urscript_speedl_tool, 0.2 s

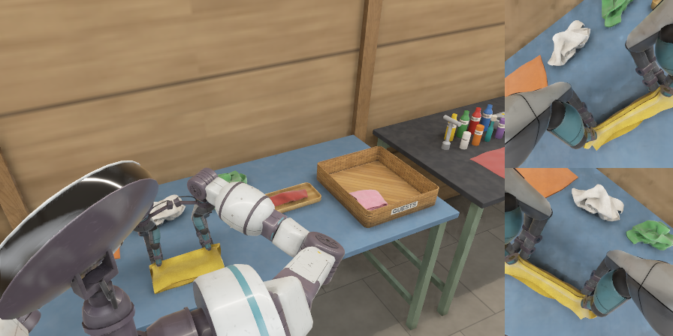R -207 1005 1057, 20 86 -47, -33 51 79, 1, tips 22 41 154, 31 63 155, 7 63 154. L -371 1006 990, 19 86 -47, 33 -50 -80, 0, tips 22 -41 154, 31 -62 155, 7 -61 153. Base. Camera 1898, -2 55 84, 100 4 0

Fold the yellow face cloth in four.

speedl(in_tool([0.000, 0.081, 0.008, 0.18, 0.02, -0.01]), a=5) # right
rq_move(255) # right
set_thumb([0.000, 0.000, 0.000]) # right
set_index([0.000, 0.000, 0.000]) # right
set_middle([0.000, 0.000, 0.000]) # right
speedl(in_tool([0.001, -0.083, 0.008, -0.17, -0.03, -0.01]), a=5) # left
rq_move(255) # left
set_thumb([0.000, 0.000, 0.000]) # left
set_index([0.000, 0.000, 0.000]) # left
set_middle([0.000, 0.000, 0.000]) # left
set_base([0.000, 0.000, 0.00])
